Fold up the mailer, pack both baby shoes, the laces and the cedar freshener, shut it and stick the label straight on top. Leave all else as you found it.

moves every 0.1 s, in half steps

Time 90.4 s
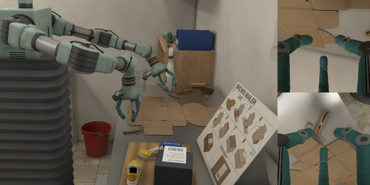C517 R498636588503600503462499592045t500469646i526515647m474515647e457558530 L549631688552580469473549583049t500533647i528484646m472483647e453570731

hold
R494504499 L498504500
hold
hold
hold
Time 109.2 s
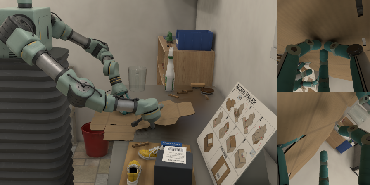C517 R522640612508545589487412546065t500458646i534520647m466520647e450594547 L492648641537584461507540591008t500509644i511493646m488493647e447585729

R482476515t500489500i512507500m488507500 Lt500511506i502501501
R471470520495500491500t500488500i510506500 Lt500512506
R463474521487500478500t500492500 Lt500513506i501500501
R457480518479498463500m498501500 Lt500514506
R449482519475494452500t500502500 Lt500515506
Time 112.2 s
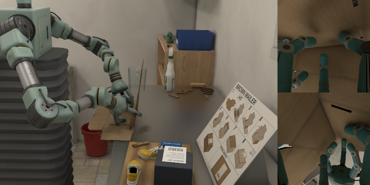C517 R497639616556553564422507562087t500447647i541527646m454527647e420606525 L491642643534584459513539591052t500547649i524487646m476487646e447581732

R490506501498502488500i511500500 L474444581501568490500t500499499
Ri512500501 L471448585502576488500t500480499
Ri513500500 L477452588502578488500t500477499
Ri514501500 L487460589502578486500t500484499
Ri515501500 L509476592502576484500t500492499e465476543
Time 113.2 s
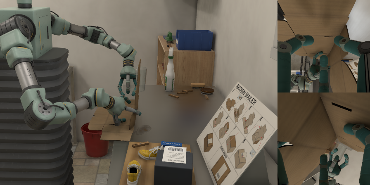C517 R496639617558550564423510562088t500447647i543525647m454527647e417608525 L493634678500583445588526539045t500531647i526485647m474485647e438567751

Ri518503499 L572510505499526492500
Ri519503499 L559508472501512496500
L533504444
Rt500501499i520503498 L507502428
L477500438
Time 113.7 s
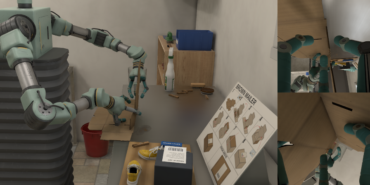C517 R497639617558550564423510563088t500447647i543525647m454527647e417608525 L504636674496583444593523529045t500531647i526485647m474485647e446570741

Ri520504498 L452498456
Ri521504498 L437496472e483496522
L431496478e480494525
Ri521505498 L434496470e485496518
Rt500500501i521505498 L439496459e493500507
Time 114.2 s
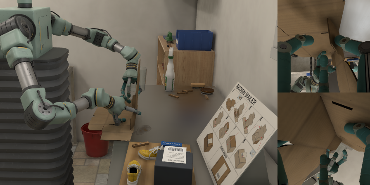C517 R497638617558550564423510563088t500447646i544525647m454527647e417608525 L494636667497583445593522529046t500532647i526485647m474485647e444569744

Ri522505498 L449498446498498498500e500504498
Ri522506498 L463498438495496495500
Ri522506497 L478500430490490488500t500498499
Rt500502500 L491504428485484482500
Ri523506497 L502508434486478470500
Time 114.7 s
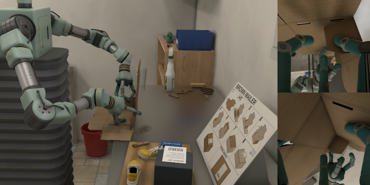C517 R497638617559549564423510563089t500446647i544526646m454527647e417608525 L487637655504581442593519532045t500531646i526485647m474485647e443571743

L509510441490474458500t500498500e471568490
L518512448494472448500e454602481
Ri523506497 L525512451499470439500e440628469
L528510464500472447500
Rt500502500i524506497 L521504479501480464500t500501501
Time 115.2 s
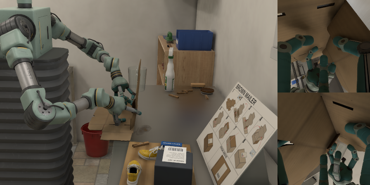C517 R497638617559549564423510563089t500447647i545526646m454527647e417608525 L492639644538572442587492548043t500528646i526485647m474485647e435589740

Lt500502501
Ri524507497
L493478507496498512500t500503500
L483448518489500535500
Ri525507497 L473422530482498556500
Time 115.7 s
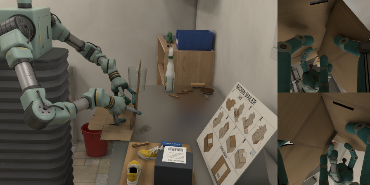C517 R497638617559549564423510563089t500447647i545526646m454527647e417608525 L493638644545570444584488552044t500530647i526485647m474485647e434591739

L466412539476494569500
L456426552475484571500
L446450567476472569500
L438476580478462565500
L434492587478454564500t500499500
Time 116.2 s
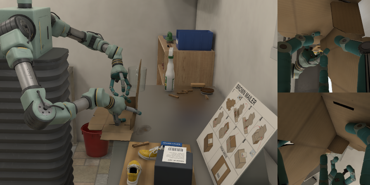C517 R497638617559549564423510563090t500447647i545526647m454527647e417608525 L485626652519574436575532559045t500531647i526485647m474485647e434575751

Ri525507497 L432506591481452560500
L428522590483454558500
Ri526507497 L424540590486456556500
L420558591486456555500
L427574580489462547500
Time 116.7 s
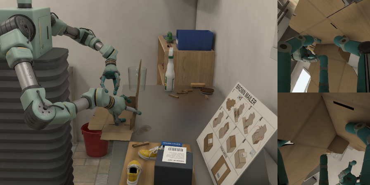C517 R497638617559549564423510563090t500447647i545526647m454527647e417608525 L470630671510571431530564570045t500530646i526485647m474485647e417571763

L440588562493470535500
L457596534494482523500
L473598506498490512500
Ri526507496 L484578471
L489548440
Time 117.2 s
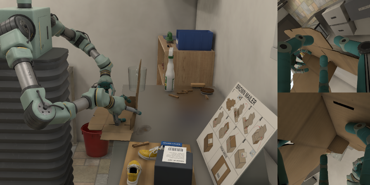C517 R497638617559549564423510563090t500447647i545526647m454527647e417608525 L461648678508570429509571570045t500530646i526485647m474485647e410576764

L492506428
L493468438
L497442455
L497428469
L497426467
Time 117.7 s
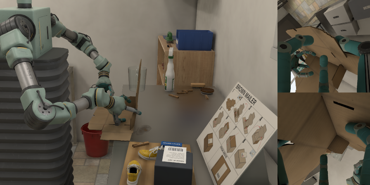C517 R497638617559549564423510563090t500447647i545526647m454527647e417608525 L460644667509570429509570571045t500531647i526485647m474485647e415578761

L496430457
L494444443
Ri527507496 L494458430
L493480424502500500500
L494500420506500499500t500497499
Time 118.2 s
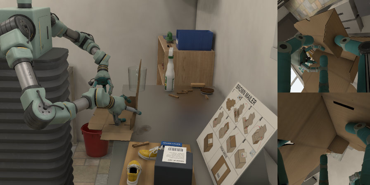C517 R497638617559549564423510563090t500447647i545526647m454527647e417608525 L460634657509570429509570571046t500532647i526485647m474485647e421578758

L493522422510500499500
Rt500501500 L494540428514498498500t500497499
Rt500501499i527507495 L494540447512498500500
L495528467
hold
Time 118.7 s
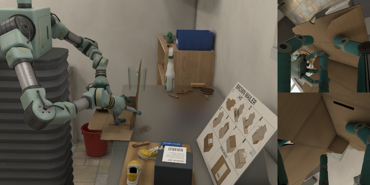C517 R497638617559549564423510563090t500447646i546526647m454527647e417608525 L459640645509575435508565576044t500529646i526485647m474485647e428586748

Lt500500501
L499474496
L498430490t500501501
Rt500501501 L491408493511508494500
L481416507525516483500t500501500
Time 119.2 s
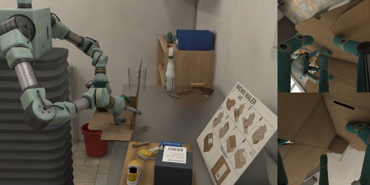C517 R497638617559549564423510563090t500447646i546527646m454527647e417608525 L459634643509576436509564576044t500529647i526485647m474485647e431584747

L470442524540526474500t500501500
L464462535549532469500
Rt500502500 L469474532543528472500
L481484521
Rt500503500i526506496 L490492511514510490500
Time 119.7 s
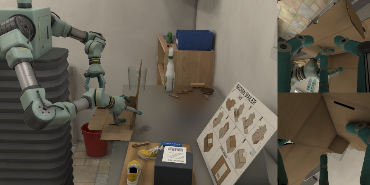C517 R497638617559549564423510563091t500446647i546527646m454527647e417608525 L454626649514588455532539587045t500530647i526485647m474485647e440575745

L495496505505504497500
L498498502
hold
L498504500505500497500
R492514499495500495500 L493524493520506485500
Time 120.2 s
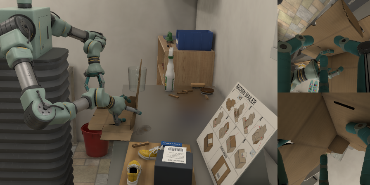C517 R497638617559549564423510563090t500447646i546527646m454527647e417608525 L454626649515590458534535587045t500530647i526485647m474485647e441574744

R490514499493500491500 L486546486537510471500
R490514499494500489500 L483564479548514461500
R490512499494500489500 L481570477553514453500
L481574479550512447500
R492514499493498493500 L481574481545510442500
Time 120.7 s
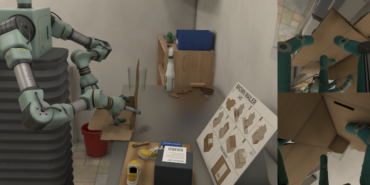C517 R496638617561546564424513563089t500448647i545527646m454527647e415609525 L451638647533593483545500589045t500530647i526485647m474485647e451583724

L482576485536508435500
Ri528505497 L485570490528506435500
L505548493515504452500
L525524496508502471500
L545504497e528470488
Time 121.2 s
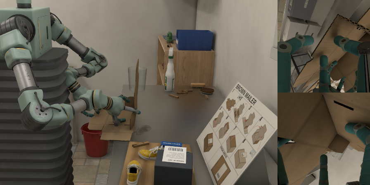C517 R496638617561546565423514563089t500448647i545527647m454527647e415609525 L452650645565576497542468585045t500530647i526485647m474485647e446600708

Ri529506496 L549494499
Rt500501501i529506495 L536476499500500502500
L520460501501500508500
Ri529505495 L510448501500500514500
L514444502501500518500
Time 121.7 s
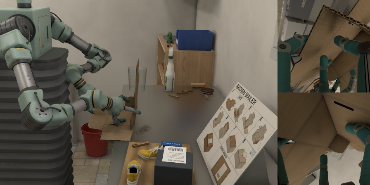C517 R496638616561546565423513563090t500446647i545527647m454527647e414609525 L458645644562578497543469584047t500530647i529484647m474485647e452593708

Rt500502500i530505495 L520444501501500522500
Rt500501499i515501498m502499500 L528446500502500527500i496502499
Rt500504499i499497499m506496499 L535450499502500531500i494503498
Rt500508499i491493498m511494499 L543454498501500535500i492505497
L545462497501500535500i491505497
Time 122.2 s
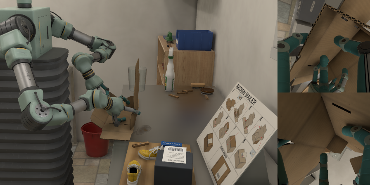C517 R496638616561547564423515563077t500448646i535524646m461522646e414609525 L464636645546589498549476584049t500530647i533484648m474485647e458580711

Rt500504500i500497500m503498500 L549468495501500535500i490504497
Rt500502500i507500501m498501500 L547476495501500533500i488503497
Rt500501500i510502501m495503500 L545480497500500528500i487502497
Rt500500501i511502501m495503500 L539486496499500520500i486502496
Ri511503501m496503501 L533490497500500514500i486501496
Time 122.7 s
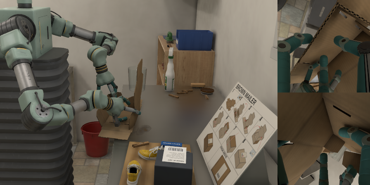C517 R496639616561546564423516562076t500447646i532522646m460523646e414609525 L472633644529596499552485584047t500530647i530486647m474485647e461571714

Rt500500501m497502501 Li487501496
R494506501t500501500i511504501 L506490503495498505500i488501497
Rt500501500m498501500 L481468517478490509500i489501497
R494506501498500500500 L462446537460480512500
Rt500501500 L452436566447474514500i494501498
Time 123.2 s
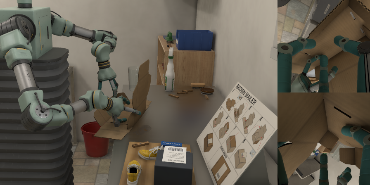C517 R496639616562546564424516562084t500446647i537525647m456526647e414610525 L471628646522597489548499588040t500530647i518486644m474485647e459570720

Ri507501500 L448442591441474514500i501500501
L453456614442476512500i507499503
Rt500501500 L457466627444478510500i509499503
Ri507501500 L460470634446478508500
L465472626451480505500
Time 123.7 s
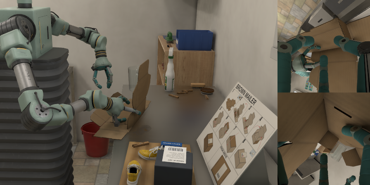C517 R496639617562546564423516562085t500445647i538525647m456526647e414610525 L462620667519588456533537587044t500530647i525485646m474485647e430569756

L477478590463484503500
hold
Rm499500500 L496492516
L500496502
hold
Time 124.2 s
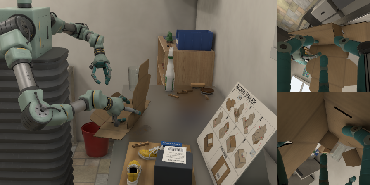C517 R496639617561546564423516562085t500445647i538525647m456526647e414610525 L460618676522582446528547584045t500530647i526485647m474485647e412563768

hold
hold
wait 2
L495498495
hold
hold
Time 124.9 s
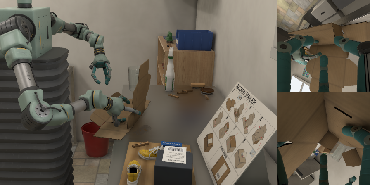C517 R496639617561547564423515562085t500445647i538525647m455526647e414609525 L460617676522582446528547584045t500530647i526485647m474485647e412563768

hold
hold
L540490478507496505500t500494500i496502500m504502500
L581482455516492513500t500487500i490506500m511506500
L619474435522488517500t500487500i490506500
L631474424526484518500t500494500i490506500m510506500
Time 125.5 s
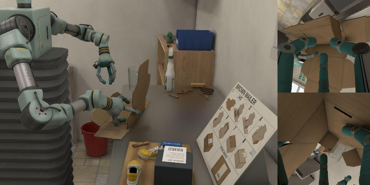C517 R496639617562547564424516562085t500445647i538525647m455526647e414610525 L466617672520584450524545586031t500522647i521488647m479488647e425566761

L616494410528478516500t500495500i495503500m505503500
L596518397531470511500t500495498i495503498m505503498
L578540384531464507500t500484493i483509490m517510490
L568554385532462505500t500499500i499500500m501500500
L550574410524470502500
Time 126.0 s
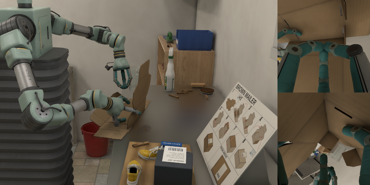C517 R496639617561547564423515562085t500445647i538526647m455526647e414609525 L488619655517594470504529596000t500509643i507496643m493496643e453565734

L531594442m494496504
L514610472t500503501
L506614489
L501598496
L500578498
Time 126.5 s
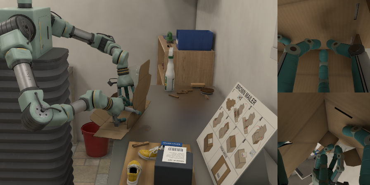C517 R496639617561547564423515562085t500445647i538526647m455526647e414610525 L494640645519596480494521598014t500515646i513492646m487492647e456576721

L498558498
R496504499 L498546500
R496498499 L498530500500498500500
R496490501498502500500
R499488504499514506500 L496514499t500504502
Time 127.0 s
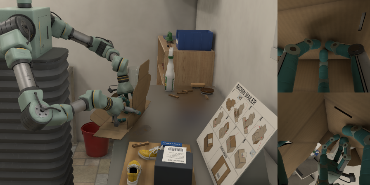C517 R496639617561547564424515563086t500445647i539525647m455526647e414610525 L494648645520596481494521598012t500512645i513492646m487492647e454581720

R503488507502526514500 Lt500505503
R507488509503538519500e480554570 Li501501501
R507490507503542521500 Lt500506504
R505498505500532516500t500502500i502501500m499501500 Lt500507504
R504506503499520510500
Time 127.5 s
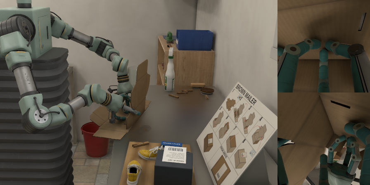C517 R497638617567552553435506576089t500446647i544526647m455526647e411617535 L494648645519596481493521598012t500512645i513492646m487492647e454581720

R500514500 Lt500508505
R498518500 Lt500509505
R498516500t500502500 Lt500510505
Li501501500
Ri504501500 Lt500511505
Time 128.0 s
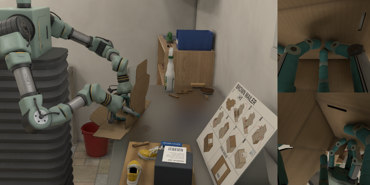C517 R497639617568554549439505579087t500447647i542526647m455526647e410619537 L494647645520596481493521598012t500512645i513492647m487492647e455581720

Ri506501500 Lt500512505
Ri507501500 Li501501500
Ri508501500 Lt500513505
R497502504500502498500t500496500i514504500m495503500 Lt500513505i501500500
R493494507500504498500t500495500i516505500 Lt500514505i500499500
R493488509499506504500t500494500i517505500 Lt500514506
R495482509498508514500i518506499 Lt500514506
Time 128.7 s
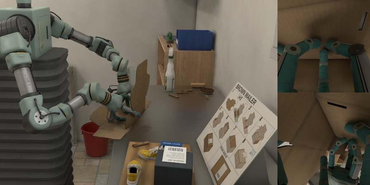C517 R497639618569555548440505580096t500442647i545525647m450529647e410619539 L494647644519596481493521598013t500513645i513493647m487492647e455581719

R497488508497508518500i516507498 Lt500515506
R497500506498506516500i514507498
R497510504t500501500 Lt500515506
R497518504t500502500i509505498 Lt500516506
R497520504i508505498
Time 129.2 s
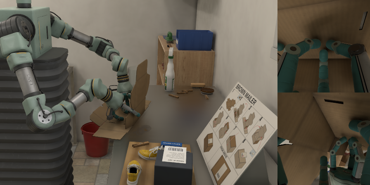C517 R497638618566561545443501582102t500440646i551529646m450529647e413619541 L494647644520596481493521598013t500514646i513493647m487492647e455581719

R497520504t500503500
R499516504500498500500 L495518503
R501514504500496500500t500503500 L493518503500494502500
R501512506500490498500i512506500 L489518504500488502500
R503512509500484498500 L483518506500482502500
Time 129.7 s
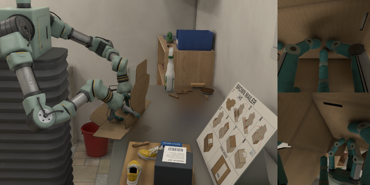C517 R496639618564561546441501581099t500442646i548529645m450529647e414618540 L494647644520596481491521597013t500514646i513493647m487492647e455581719

R505512509500478498500i513505500 L477518505498478502500
R505510509500474498500i514504500 L469518505498474502500
R504510511498472498500t500502501i516503500 L465518505498472502500
R504510511498472498500 L465516505499472504500
R504508513498476498500i517502500 L469516505499476504500
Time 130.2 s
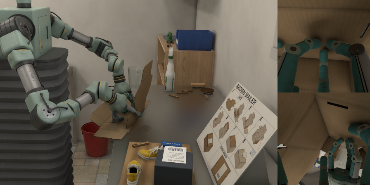C517 R497639619555561557429499570100t500441646i546533646m450529647e419612533 L492647645525596485476521595013t500514646i513493647m487492647e454582720

R504508511496480497500 L471518502499480504500
R505508509496486497500i518501499 L476518500497486504500t500514505
R503508509497490495500i518500499
Rt500503501i519498499
R501508508i520497499 Lt500513505
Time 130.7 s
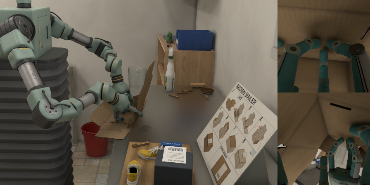C517 R498639620550560562423498564101t500441647i546535647m450529647e422609531 L490647645526596487467521592014t500515646i513493647m487492647e454583720

Ri520496499
Rt500504500i521495498
R501508508i521494498
R501498508t500504500i522494498 Lt500512505
R501488508i522493498
R497486508493508495500
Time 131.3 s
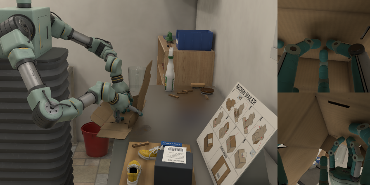C517 R498639621550560563423497564099t500443647i549531647m450529647e423609531 L490647645526596487467521592013t500514646i513493647m487492647e454583720

R493486505493520495500i523493497e481532532 L488518500
R489488504493530495500i522494497e469546546
R490490501493534495500i521496496
R492498499491526495500i519498496
R498508500491516495500t500501500i518498496 Lt500513505
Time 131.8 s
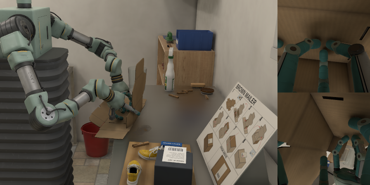C517 R496637621559560554435497576100t500444647i555525646m450529647e417615537 L489647645525596487467521592013t500514646i513493647m487492647e454583720

R500516500t500500501
R502520500t500499500i516498498 L492514501
R502520500i515499498 L494490499
Ri515499499 L498460500
Ri515500499 L503420507495510503500
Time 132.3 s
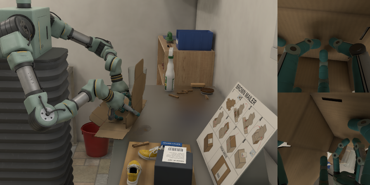C517 R496638621561561551437498577100t500442647i553525645m450529647e416616538 L488645645524596487467521592020t500523650i513493647m487492647e454582720

Ri515501500 L513388520491520503500t500505501
Ri515501500 L520378543490526502500t500493497
R502516500i515502500 L526388569488528502500t500490496
Ri516503500 L538410601486522498500t500491497
Ri517505500 L549434622486518496500
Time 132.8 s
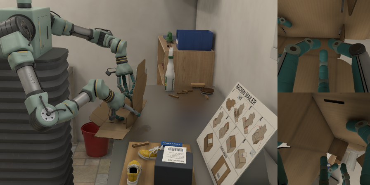C517 R497639620561561550437500577098t500442647i549525647m450529647e416616538 L493624656521595476481528594015t500516647i513493647m487492647e453569732

Ri518506499 L565472631487512492500
L582506625489510490500
Ri519507498 L596538613490508488500
Ri520508498 L602558602492506487500
Rt500500499i520509497 L593576581
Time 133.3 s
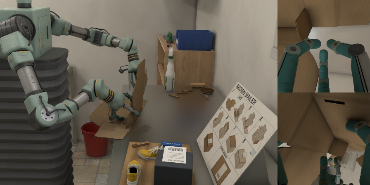C517 R497639620561561550437500577098t500442647i548525647m450529647e416616538 L510627678525591468489536593014t500515647i513493647m487492647e443569744

Ri521509497 L575588556497502491500
Ri521510497 L554592530
Ri522510497 L536588514
Ri522511496 L521574505
Rt500501501 L508558501
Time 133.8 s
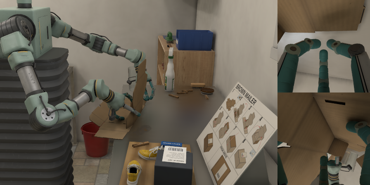C517 R497639620561561550437500577098t500442646i548526647m450529647e416616538 L520643684527590466491537592014t500515647i513493647m487492647e444578739

Ri523512496 L493534503
L483516504
R495512505500498498500i523512496 L477504507
R495512505500496500500i524512496 L474502508
R497512508500490500500 L468500513
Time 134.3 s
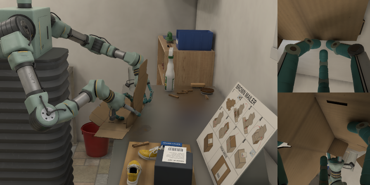C517 R497639620561561551436500576099t500442647i549529647m450529647e417616538 L517647685528590467491537593013t500513646i513493647m487492647e442581740

R497514508498488500500i525511495 L463500515
R497514508498484498500 L455500518t500503501
R497514508498482498500 L451500519
R497514508498480498500 L449500519
R499514506498482498500i525507496 L449500517t500503501
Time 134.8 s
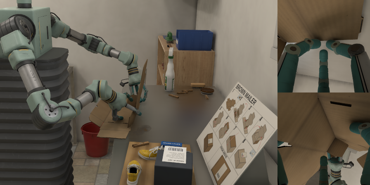C517 R497639622554561558427500568101t500442647i550533646m450529647e420612534 L509647688528590467491537593013t500514646i513493647m487492647e436580746

R499514504498484498500 L454500513
R500514502498486498500 L460500510
Ri524504497 L473500506t500503501
Ri524503497
Rt500500499i523502497 Lt500504502
